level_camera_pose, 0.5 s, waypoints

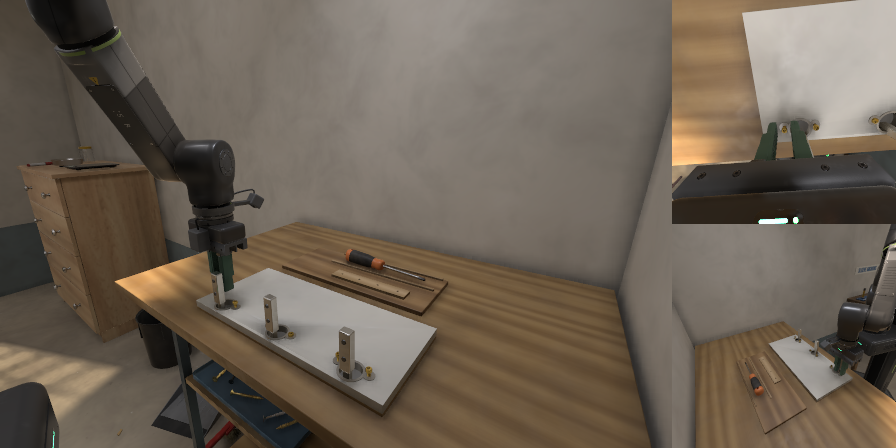R -218 269 530, 0 100 0, 80 0 -60, 18. Base. Camera 1120, 0 28 96, 100 1 0
R446567382500600500580500440018 B500500500

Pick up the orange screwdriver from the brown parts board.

R465562399494597477596499472047
